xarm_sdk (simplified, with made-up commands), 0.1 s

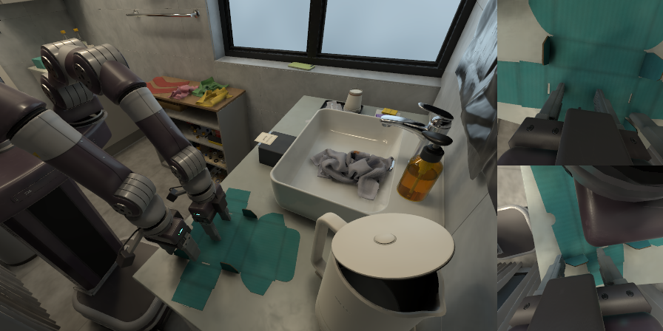R 528 -66 36, 13 10 -99, 99 -4 13, 62. L 582 37 17, 20 -1 -98, -3 -100 0, 58. Base. Camera 816 -294 559, -28 71 -64, 95 31 -7
right.set_servo_cartesian([527.9, -65.9, 35.9, 172.7, -5.9, 88.7])
right.set_gripper_position(563)
left.set_servo_cartesian([582.2, 37.2, 16.5, 179.9, -11.7, -1.7])
left.set_gripper_position(521)
base.move(0.0, 0.0, 0.0)

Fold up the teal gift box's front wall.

right.set_servo_cartesian([541.0, -66.6, 45.2, 172.3, -6.0, 88.6])
right.set_gripper_position(560)
left.set_servo_cartesian([580.9, 38.1, 8.6, 179.6, -11.3, -1.6])
base.move(0.1, 0.0, 0.0)
